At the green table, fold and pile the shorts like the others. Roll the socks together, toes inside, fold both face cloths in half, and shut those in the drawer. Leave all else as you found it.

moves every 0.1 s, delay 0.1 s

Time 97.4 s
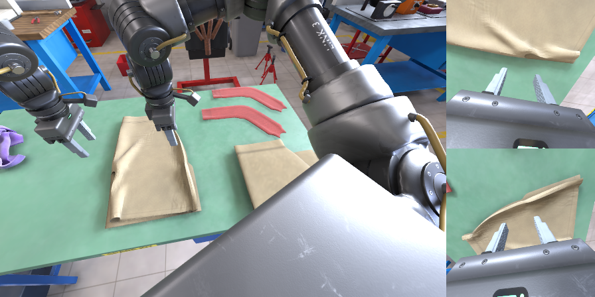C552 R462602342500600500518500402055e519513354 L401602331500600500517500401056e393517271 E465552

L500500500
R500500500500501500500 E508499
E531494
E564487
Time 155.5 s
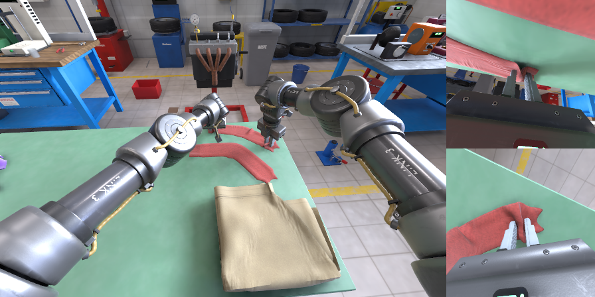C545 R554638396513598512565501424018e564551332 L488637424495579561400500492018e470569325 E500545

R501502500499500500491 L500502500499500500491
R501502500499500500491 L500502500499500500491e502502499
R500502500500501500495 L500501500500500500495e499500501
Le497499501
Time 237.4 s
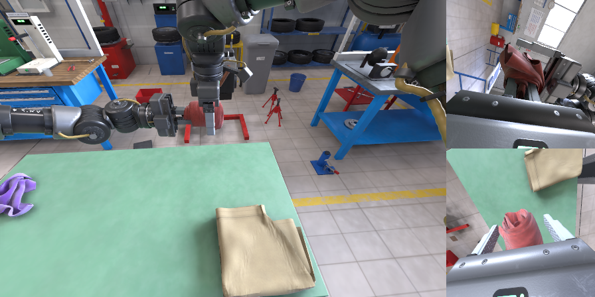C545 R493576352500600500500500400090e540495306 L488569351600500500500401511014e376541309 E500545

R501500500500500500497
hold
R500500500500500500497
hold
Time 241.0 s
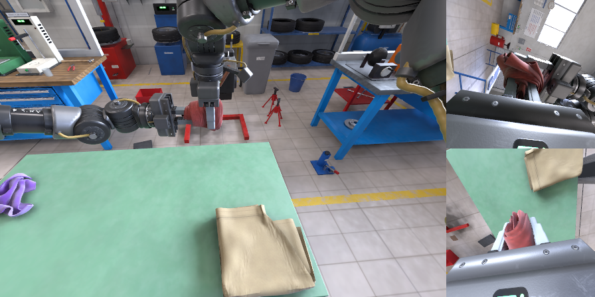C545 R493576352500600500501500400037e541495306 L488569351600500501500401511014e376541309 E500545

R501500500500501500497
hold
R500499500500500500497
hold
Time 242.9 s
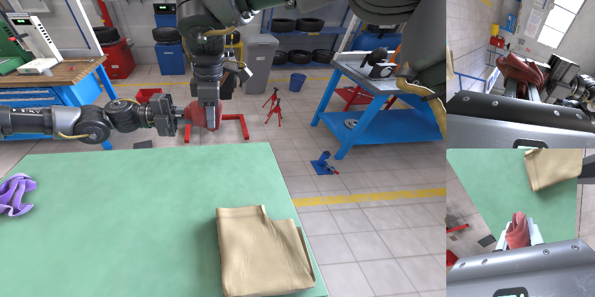C545 R493576352500600500501500400028e540495306 L488569351600500501500401511014e376541309 E500545

R501499501500501500497 L496499499
L496499499
R501500501500501500497 L495500498
L495500499
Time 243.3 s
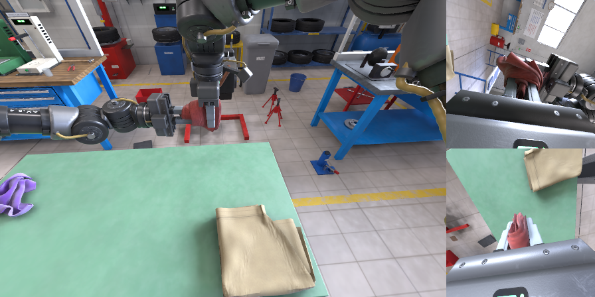C545 R493576352500600500500500400025e540495306 L486569351600500501500401511014e375541308 E500545

R501500500500500500497 L494500499
L493500499
R501499500500500500497 L493500499
L495500500
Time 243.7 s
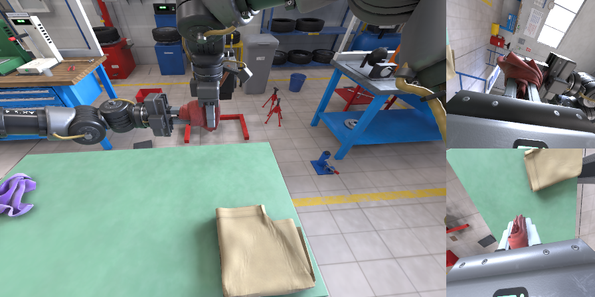C545 R493576352500600500500500400021e540495306 L484569351600500501500401511014e373542307 E500545

R501500500500500500497
hold
R501500501500500500497
hold
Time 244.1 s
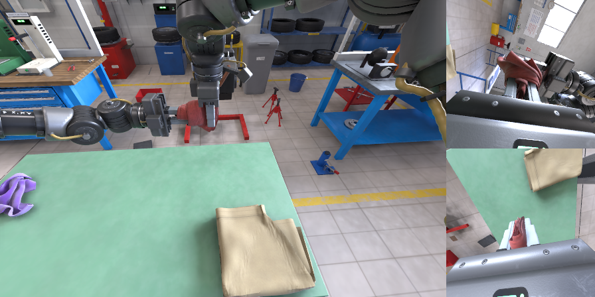C545 R493576352500600500501500400018e540495306 L483569351600500500500401511014e373542307 E500545

hold
L500499499500500500504
L501499499500500500507
L503499499
L505499500
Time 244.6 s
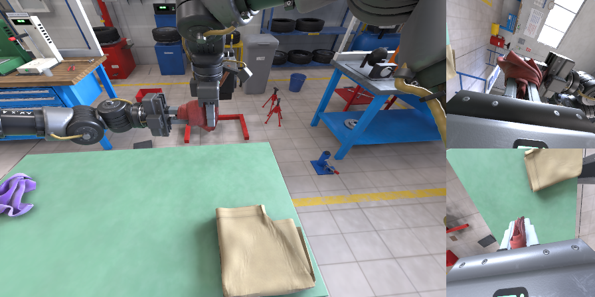C545 R493576352500600500501500400018e540495306 L484569351600500501500401511020e373541307 E500545

L505499500
L505499500
hold
hold
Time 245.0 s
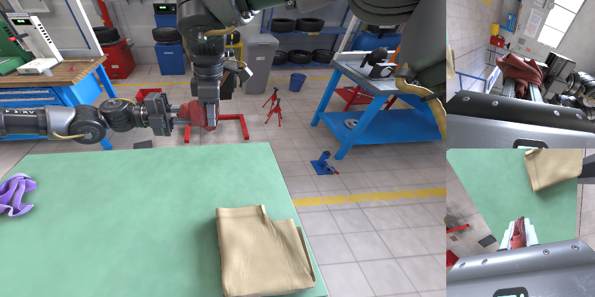C545 R493576352500600500500500400018e540495306 L485569351600500501500401511020e374541308 E500545

hold
hold
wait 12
L500500500493500500497
L499500502485500500500
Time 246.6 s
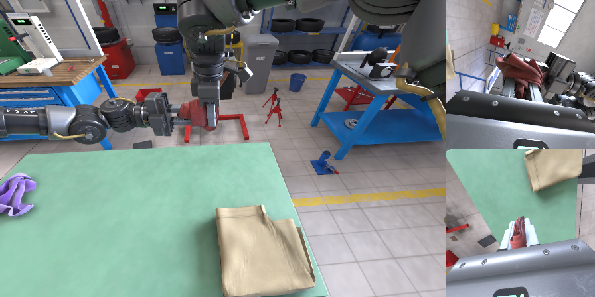C545 R493576352500600500500500400018e541495306 L485569351600500501500401514020e374542308 E500545

L498500502481500500500e500502501
L497500501483500500500
L497500500496500500500
L496500500510500500500
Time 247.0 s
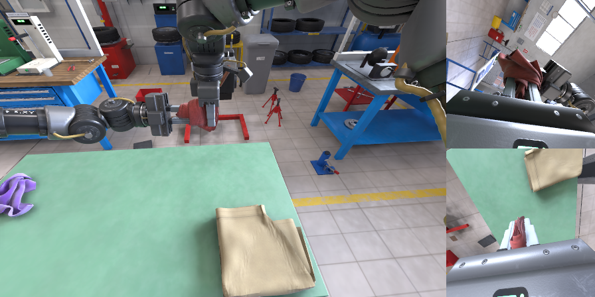C545 R493576352500600500500500400018e540495306 L484569352600500500500405533017e374542307 E500545

R500499499500500500497 L496500500518500500500
L496500500517500500500
R501500500 L496500500504500500500
L496500500490500500500
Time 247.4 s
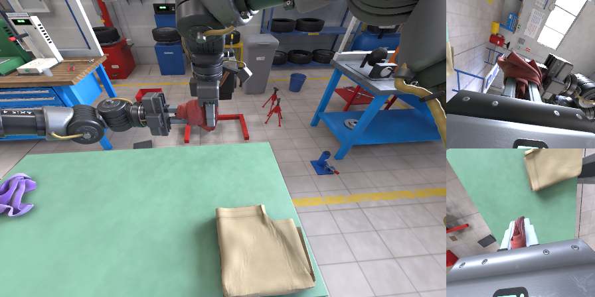C545 R492576352500600500501500400017e540495306 L483569352600500500500401515017e373542307 E500545

L496500500482500500500
L495500500483500500500
L495500500495500500500e498497497
L496500500509500500500
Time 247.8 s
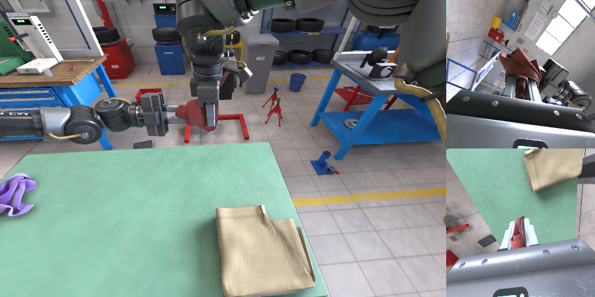C545 R493576352500600500500500400017e540495306 L481569352600500500500406533017e372543306 E500545

L497499499518500500500
L497500500517500500500
L496500500504500500500
L496500500490500500500
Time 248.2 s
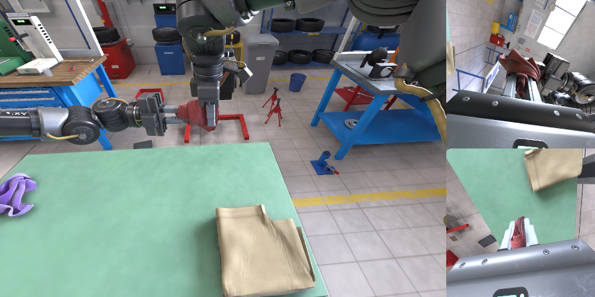C545 R493576352500600500500500400017e540495306 L480569352600500500500401515017e371542305 E500545

L496499499482500500500
L497500499483500500500
L497500500496500500500
L497500500510500500500
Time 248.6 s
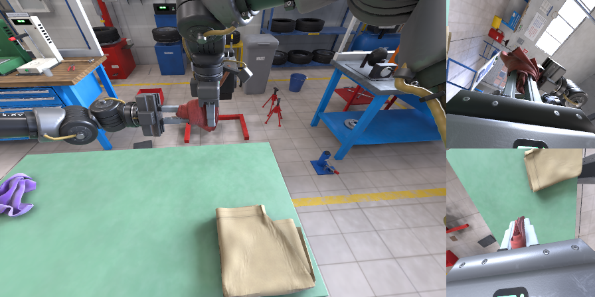C545 R493576352500600500500500400017e540495306 L478569352600500500500406533017e370543304 E500545

L497500500518500500500
L497500500519500500500
L498499500512500500500
hold
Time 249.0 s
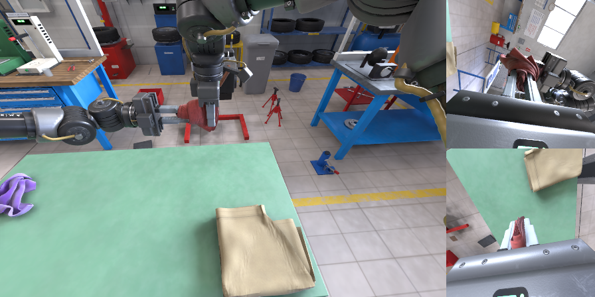C545 R493576352500600500500500400017e540495306 L477569352600500500500401511017e370542304 E500545

hold
L500500500500500500500
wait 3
L500501500
Le502498502
hold
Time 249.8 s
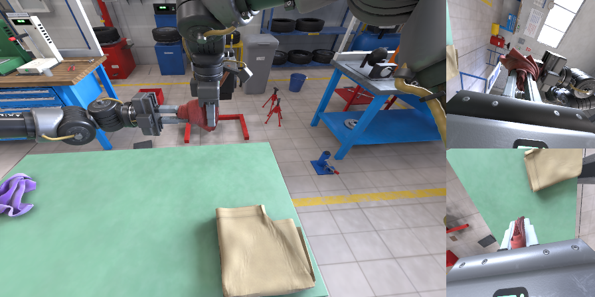C545 R493576352500600500500500400017e540495306 L477569352600500500500401511017e370542304 E500545

hold
hold
hold
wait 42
L498500500493500500500
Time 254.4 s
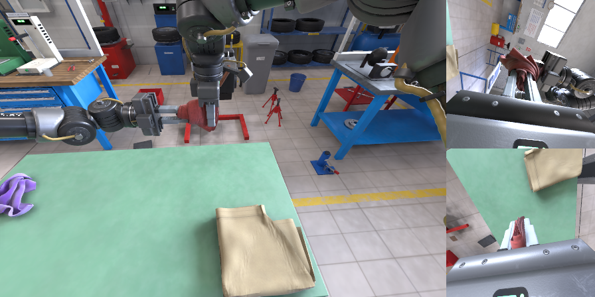C545 R493576352500600500500500400017e540495306 L477569352600500500500401511017e370542304 E500545

L496500500485500500500
L495499500481500500500
L495499499483500500500
L495500499496500500500
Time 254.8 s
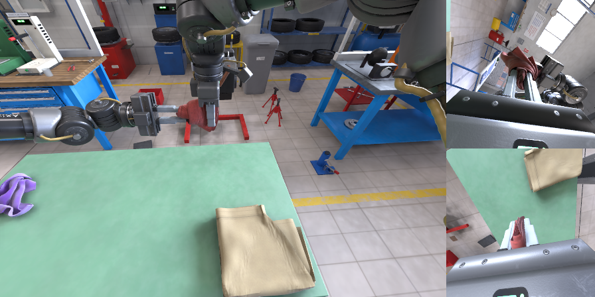C545 R493576352500600500500500400017e540495306 L475569352600500500500406533017e368543302 E500545

L496500499510500500500
L496500500518500500500
L496500500517500500500
L495500500504500500500
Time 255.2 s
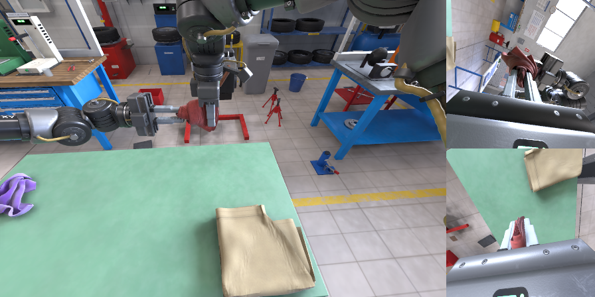C545 R493576352500600500500500400017e540495306 L473569352600500500500401515017e368543301 E500545

L495500500490500500500e498500498
L495500500482500500500e498500498
L496500500483500500500
L496499500496500500500
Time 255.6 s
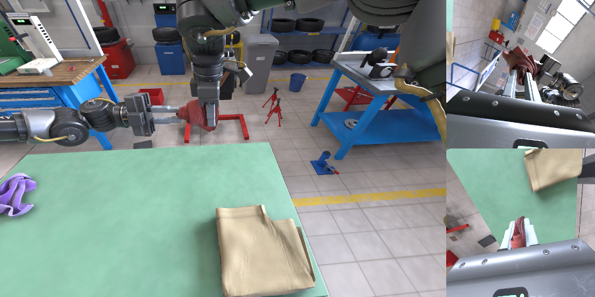C545 R493576352500600500500500400017e540495306 L471569352600500500500406533017e367543300 E500545

L496500500510500500500
L495500500518500500500
L494500499517500500500
L491499499504500500500
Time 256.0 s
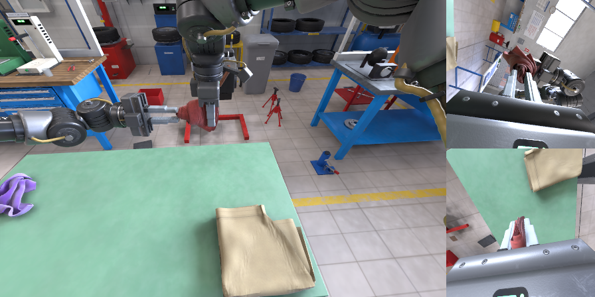C545 R493576352500600500500500400017e540495306 L469569352600500500500401515017e366543299 E500545

L487499499491500500500
L481500500486500500500
L478500500488500500500
L476500500490500500500
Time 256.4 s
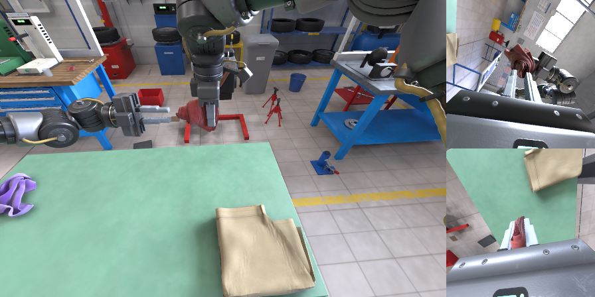C545 R493576352500600500500500400017e540495306 L462569352600500501500404529017e362544295 E500545

L478500500491500500500
L486500500494500500500
hold
hold
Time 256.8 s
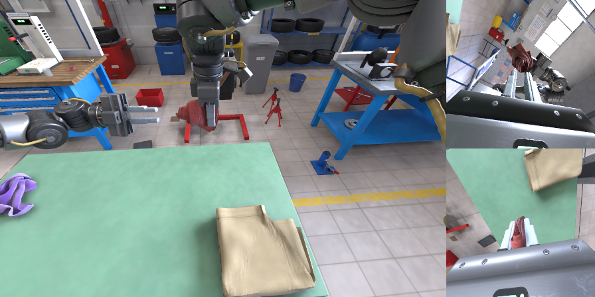C545 R493576352500600500500500400017e541495306 L455569352600500501500407537017e360546292 E500545

hold
hold
hold
hold
B498500506
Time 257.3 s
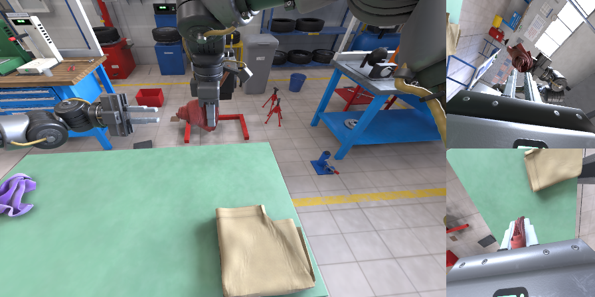C545 R493576352500600500500500400017e540495306 L455569352600500501500407537017e359546292 E500545

B495500515
B491500527
R498498497 L497499497 B488500538
B484499549
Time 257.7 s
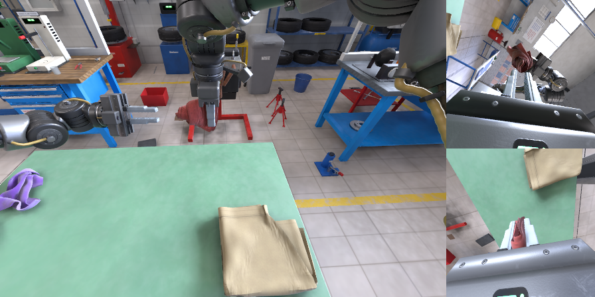C545 R493576352500600499500499400017e538495305 L455569352600500501500407537017e358546288 E500545

B481499557
L499499498 B479499564
R500499499 B477498570
R500500499 B475498577
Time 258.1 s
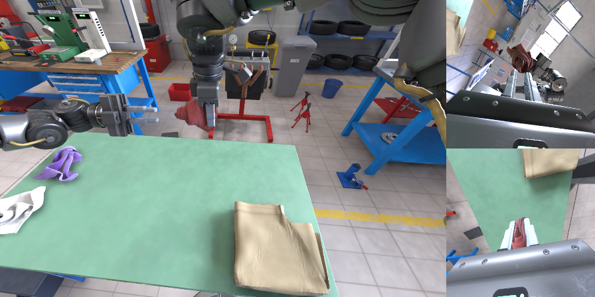C545 R493576352500600500500500400017e538495305 L455569352600500501500407537017e357546286 E500545

B473498580
L499499498 B473498582
B473498584
R501499499 B473498583
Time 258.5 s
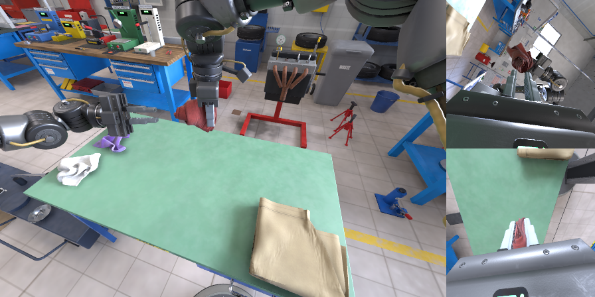C545 R492576352500600500500500400016e538496305 L455569352600500501500407537017e357546286 E500545

B473498581
B474498579
B475498574
B478498566
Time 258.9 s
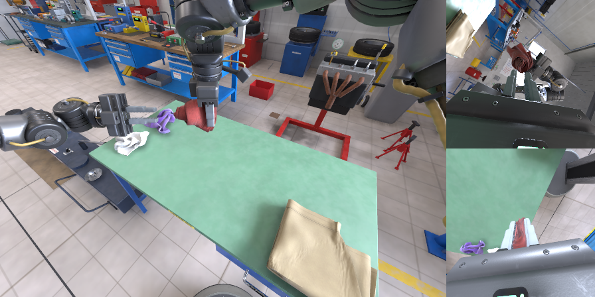C545 R492576352500600500500500400016e538496305 L455569352600500501500407537017e357546287 E500545

L502500500 B480498559
B483499551
R503501502 B485499542
R503500501 L503500501 B489499532
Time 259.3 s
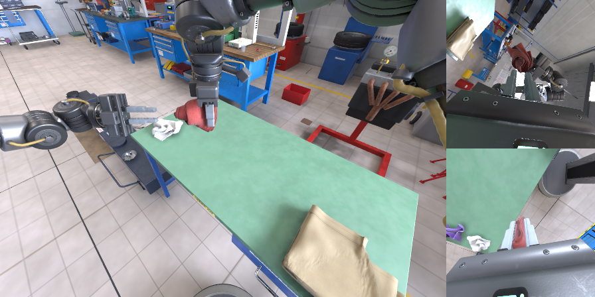C545 R492576352500600500500500400016e539496306 L455569352600500501500407537017e359546289 E500545

R502500501500500500497 B493499523
R502500501 B497499512
L502501502 B500499507
R502501502500500501500 B503499511
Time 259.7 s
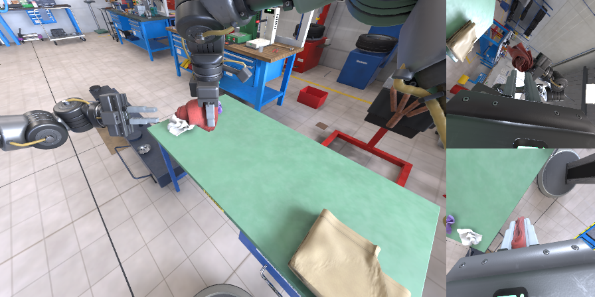C545 R493576352500600500500500400016e540495306 L455569352600500501500407537017e360546292 E500545

B507499523
B511500536
L497500500 B515500548
R496500500 B518500557
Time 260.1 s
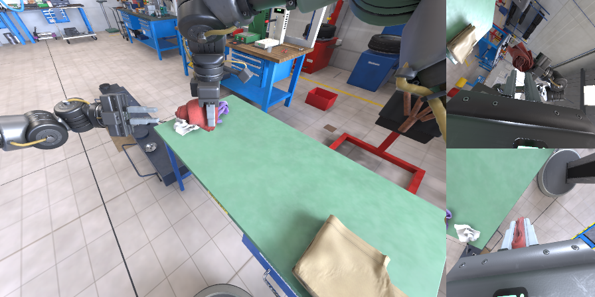C545 R492576352499600500500500400016e538495308 L455569352600500501500407537017e357546291 E500545

L497500501 B520501565
L499500500 B522501573
R500499500 B524501579
R499499499 B525502583
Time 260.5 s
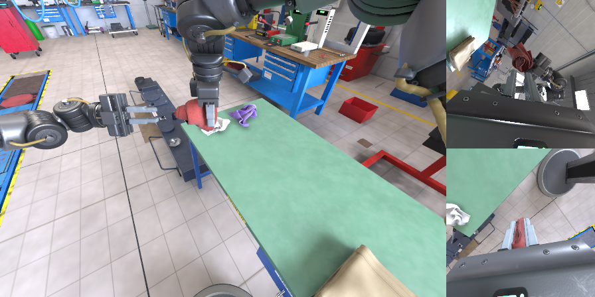C545 R492576352499600500500500400016e538495308 L455569352600500501500407537017e357546289 E500545

B526502587
Re498497497 B526502586
B525502583
B524502580
